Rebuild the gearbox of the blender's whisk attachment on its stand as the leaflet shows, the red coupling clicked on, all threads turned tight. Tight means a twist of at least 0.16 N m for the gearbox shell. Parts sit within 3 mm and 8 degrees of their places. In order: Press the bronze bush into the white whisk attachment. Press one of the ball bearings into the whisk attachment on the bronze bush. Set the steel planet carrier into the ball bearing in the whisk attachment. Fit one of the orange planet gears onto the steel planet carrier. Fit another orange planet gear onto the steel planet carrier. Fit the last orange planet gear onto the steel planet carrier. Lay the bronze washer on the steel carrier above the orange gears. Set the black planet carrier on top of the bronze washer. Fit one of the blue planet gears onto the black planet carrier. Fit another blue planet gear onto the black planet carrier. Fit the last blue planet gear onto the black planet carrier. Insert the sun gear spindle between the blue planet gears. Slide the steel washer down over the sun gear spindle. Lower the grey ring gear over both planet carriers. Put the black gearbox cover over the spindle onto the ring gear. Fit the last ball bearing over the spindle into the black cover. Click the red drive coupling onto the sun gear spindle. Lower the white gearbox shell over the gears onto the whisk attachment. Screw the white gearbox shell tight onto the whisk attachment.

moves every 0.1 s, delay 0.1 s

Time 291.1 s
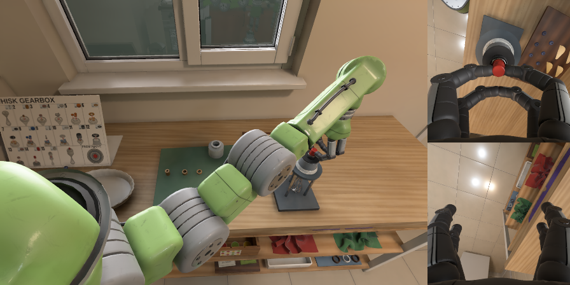C546 R647629277500600500463500593126t518426647i518574647m482574647r482426647e585593239 L583616355500600500469500595012t519513630i518486629m482495630r482505630e523572310 E528546

hold
L498513499
L498515499
L498516499
L498515500
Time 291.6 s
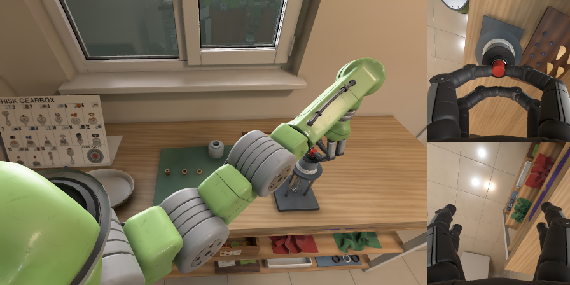C546 R647629277500600500463500593126t518426647i518574647m482574647r482426647e585593239 L583617355500600500470500595012t519513629i518485628m482495630r482505630e523573310 E528546

hold
hold
hold
Li500526486
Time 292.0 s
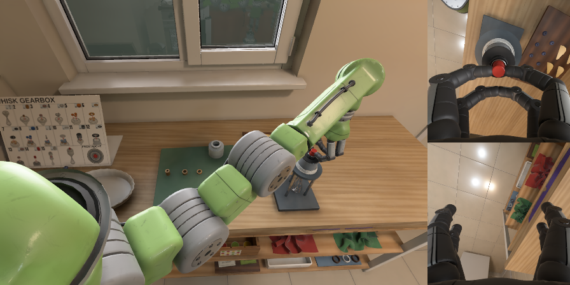C546 R647629277500600500463500593126t518426647i518574647m482574647r482426647e585593239 L583617356500600500469500595012t519513629i518485628m482495630r482505630e523573311 E528546

L498512499
L498507499
L498503500
L498500500
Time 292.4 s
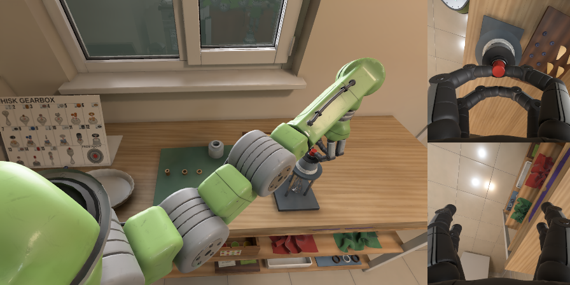C546 R647629277500600500463500593126t518426647i518574647m482574647r482426647e585593239 L583617355499600500470500595012t519513629i518485629m482495630r482505630e523572310 E528546

L498498499
L498498499
hold
hold
